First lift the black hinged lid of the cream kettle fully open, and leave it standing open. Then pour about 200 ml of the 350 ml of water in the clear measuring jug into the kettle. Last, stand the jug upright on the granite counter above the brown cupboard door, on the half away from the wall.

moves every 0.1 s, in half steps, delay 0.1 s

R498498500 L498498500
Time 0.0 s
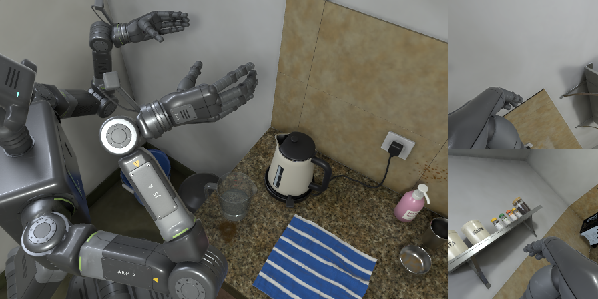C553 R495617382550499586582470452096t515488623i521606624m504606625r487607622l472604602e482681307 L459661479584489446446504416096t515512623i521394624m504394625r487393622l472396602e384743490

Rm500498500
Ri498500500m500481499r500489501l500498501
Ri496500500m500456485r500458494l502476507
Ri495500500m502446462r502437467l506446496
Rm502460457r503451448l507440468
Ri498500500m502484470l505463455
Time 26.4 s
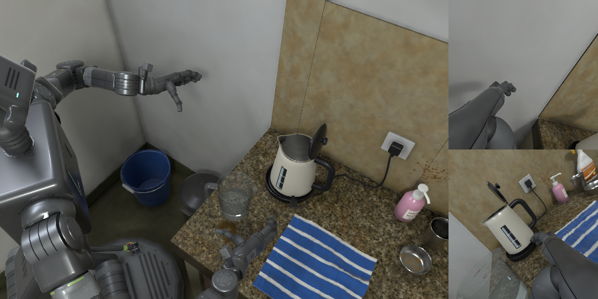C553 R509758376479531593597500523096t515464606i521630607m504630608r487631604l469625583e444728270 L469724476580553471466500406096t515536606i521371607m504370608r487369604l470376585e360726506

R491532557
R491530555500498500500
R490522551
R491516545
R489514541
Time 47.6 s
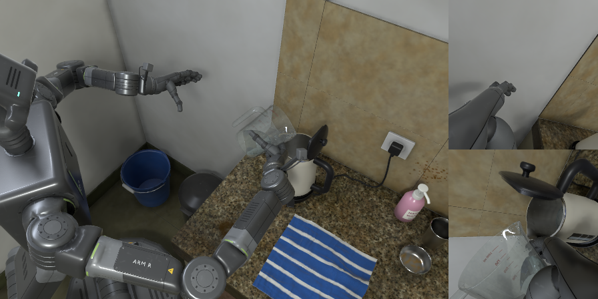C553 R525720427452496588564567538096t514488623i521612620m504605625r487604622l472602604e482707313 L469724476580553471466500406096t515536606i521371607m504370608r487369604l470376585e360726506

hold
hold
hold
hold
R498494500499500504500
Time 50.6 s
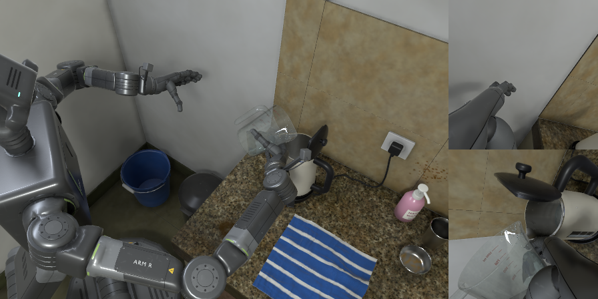C553 R525719427452494588561569538096t515488623i521612620m504605626r488604622l472602604e482709314 L469724476580553471466500406096t515536606i521371607m504370608r487369604l470376585e360726506

hold
hold
R498496498500500500500
hold
hold
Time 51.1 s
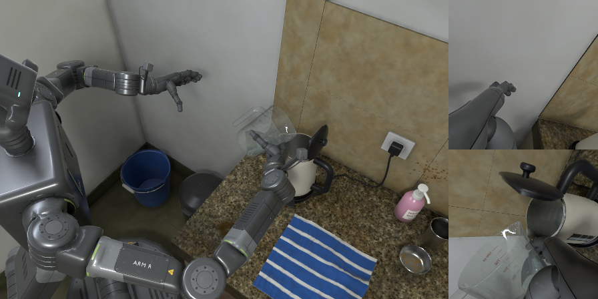C553 R525720427452496588564567538096t515488623i521612620m504605626r488604622l472602604e482709314 L469725476580553471466500406096t515536606i521371607m504370608r487369604l470376585e360726506

hold
R496498497500500498500
R493500493501502496500
R486502486500502490500
R481504479499502484500
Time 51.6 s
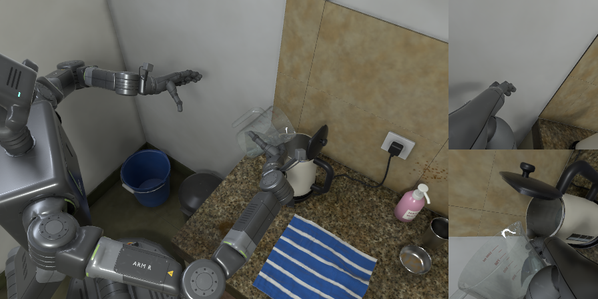C553 R524720426453497588566565538096t515488623i521612620m504605626r488604622l472602604e481709313 L469725476580553471466500406096t515536606i521371607m504370608r487369604l470376585e360726506

R476508474500504476500
R471512467500504472500e484494447
R469516463501504470500
R472518459499504467500
R476528450499506467500
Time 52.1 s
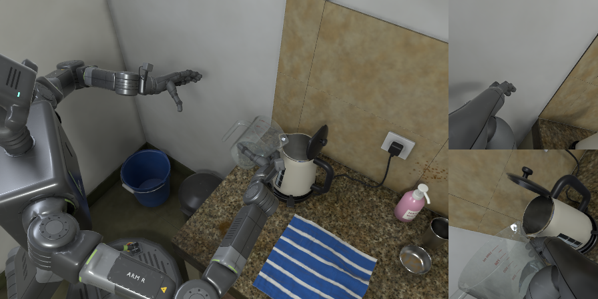C553 R518725418456508590581548535096t515488623i521612620m504605626r488604622l472602604e478709301 L469724476580553471466500406096t515536606i521371607m504370608r487369604l470376585e360726506

R481536440499506467500
R485548429497506467500t498523503m500484501r500493502
R490554423497506467500
R491560418497508469500
R492562420499508469500
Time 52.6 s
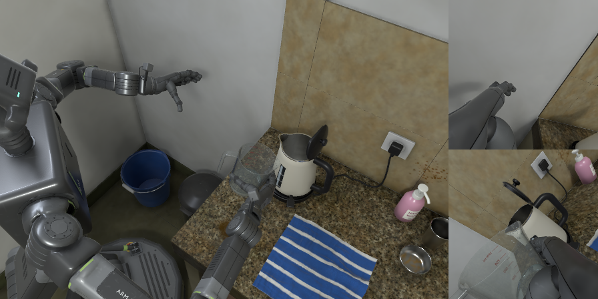C553 R515738401467522592593522529096t514488623i521612620m504605626r488604623l472602604e469712285 L469724476580553471466500406096t515536606i521371607m504370608r487369604l470376585e360726506

R494562424498508473500
R495564430497506479500
R497562441499506484500
R500564449498506488500
R502558464499504492500
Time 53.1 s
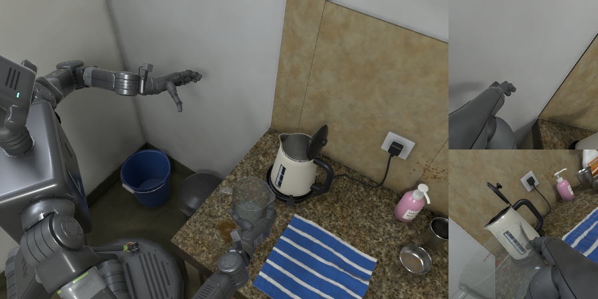C553 R514755383478530593598503522096t514488622i521612620m504604626r488604623l472602604e452727275 L469724476580553471466500406096t515536606i521371607m504370608r487369604l470376585e360726506

R499550478499502494500
R497540491
R498530498500502500500
R500518500
R500508500
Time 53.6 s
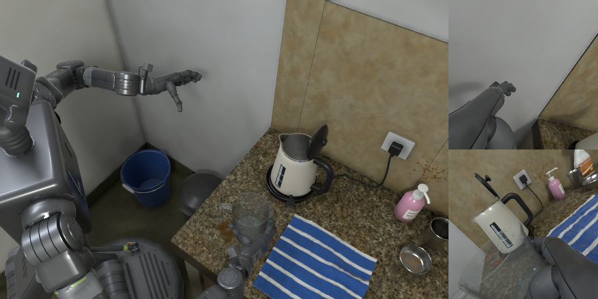C553 R514767378481531593598500520096t514488622i520612620m504604626r488604623l472602604e443738278 L469724476580553471466500406096t515536606i521371607m504370608r487369604l470376585e360726506

hold
hold
R500498500
hold
hold
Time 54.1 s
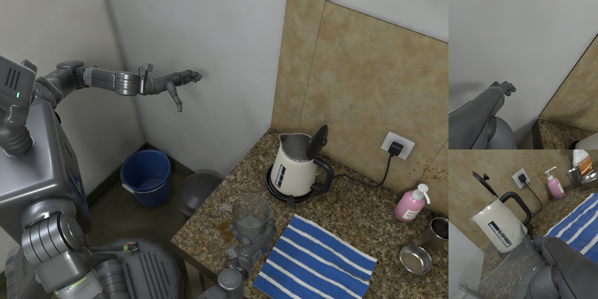C553 R515768378481531593598500520096t514488622i520612620m504604626r488604623l472602604e442739278 L469724476580553471466500406096t515536606i521371607m504370608r487369604l470376585e360726506

R500500500
R498502500
R498504500
R498504500
R500506500
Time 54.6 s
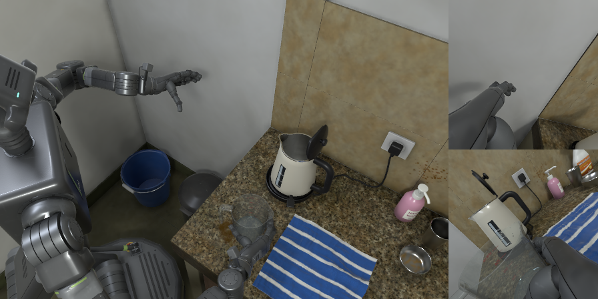C553 R515769378481531593598500520096t514488622i520612620m504604626r488604623l472602604e442740279 L469724476580553471466500406096t515536606i521371607m504370608r487369604l470376585e360726506

R500506502
R500498500
R500496500
hold
hold
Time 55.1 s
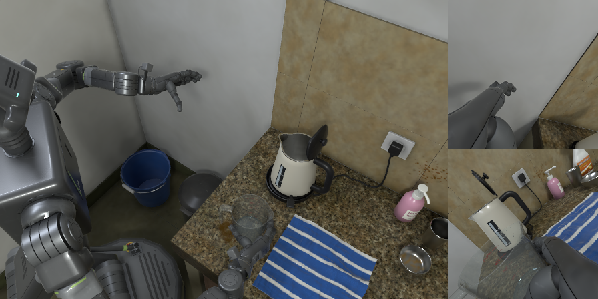C553 R515769378481531593598500520096t515488623i521612620m504604626r488604623l472602604e442741279 L469724476580553471466500406096t515536606i521371607m504370608r487369604l470376585e360726506

hold
hold
Rt497520503i501483505m500487501r501495501
R498500502t499508502i500493503m500494501r500498500
Rt500499500i500501500m500501500r500501500
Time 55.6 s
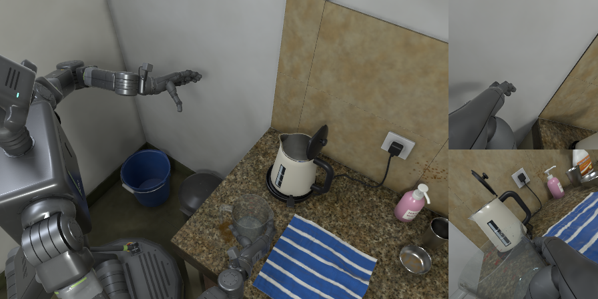C553 R515769378481531593598500520096t515487622i521612620m504605626r488604623l472602604e442741279 L469724476580553471466500406096t515536606i521371607m504370608r487369604l470376585e360726506

Ri500501499m500501499r500501500
R500498500t501500500i500500499m500502499r500502499l500502499
Rt501501501i500501499m500502499r500502499
Rt501498499i500504497m500504497r500505497l500505497
Rt501491495i500512492m500510494r500509495l500510493
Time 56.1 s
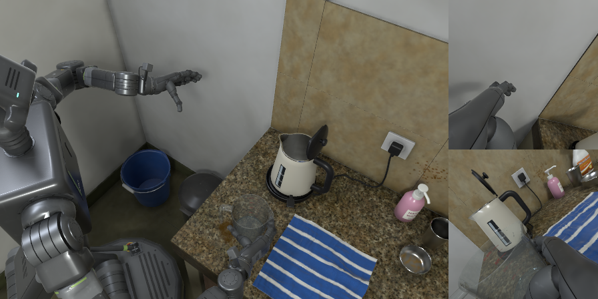C553 R515769378481531593598500520096t515483621i520615618m504608625r488607621l472604603e442741279 L469724476580553471466500406096t515536606i521371607m504370608r487369604l470376585e360726506

Rt501486490i501516487m500515490r500512492l500513490
Rt500484487i500511491m500518487r500517488l499514487
Rt499488489i500504496r500512491l498513487
Rt499494494m500507494r500509493
Rt500499498r500505495
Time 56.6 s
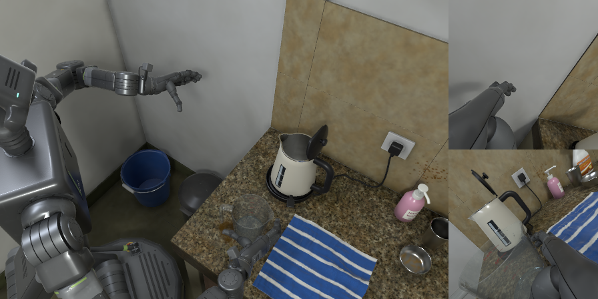C553 R515769378481531593598500520096t515464607i521630606m504629610r488627608l470622587e442741279 L469724476580553471466500406096t515536606i521371607m504370608r487369604l470376585e360726506

hold
hold
Rr500501500
hold
hold
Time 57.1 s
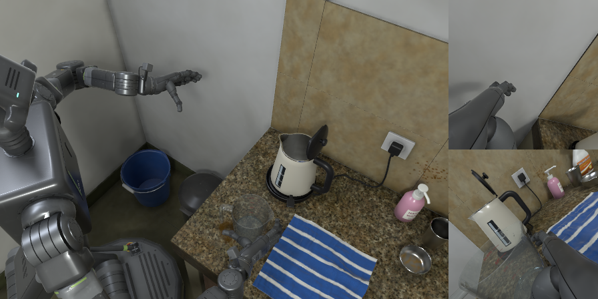C553 R515769378481531593598500520096t515464606i521630606m504630608r488631604l470624585e442741279 L469724476580553471466500406096t515536606i521371607m504370608r487369604l470376585e360726506

hold
hold
hold
hold
hold
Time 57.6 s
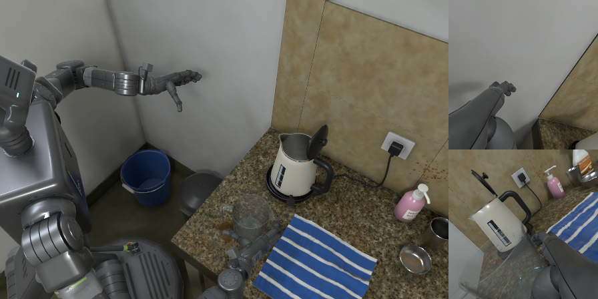C553 R515769378481531593598500520096t515464606i521630606m504630608r488631604l470624585e442741279 L469724476580553471466500406096t515536606i521371607m504370608r487369604l470376585e360726506

hold
R500498498
R502494488
R504492474
R508486461
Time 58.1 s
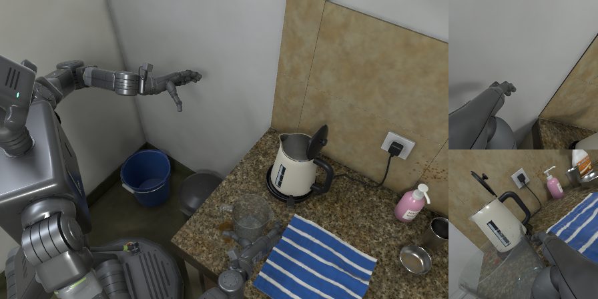C553 R515768377481531593598500520096t515464606i521630606m504630608r488631604l470624585e442740278 L469724476580553471466500406096t515536606i521371607m504370608r487369604l470376585e360726506

R510484451
R511482445
R511480445
R511470445
R511456445
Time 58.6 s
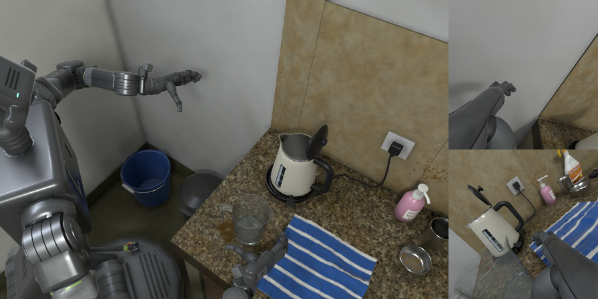C553 R518764363481531593598500519096t515464606i521630606m504630608r488631604l470624585e438737273 L469724476580553471466500406096t515536606i521371607m504370608r487369604l470376585e360726506

R511440445e498452463
R513426445
R510422449
R509428455
R505448468
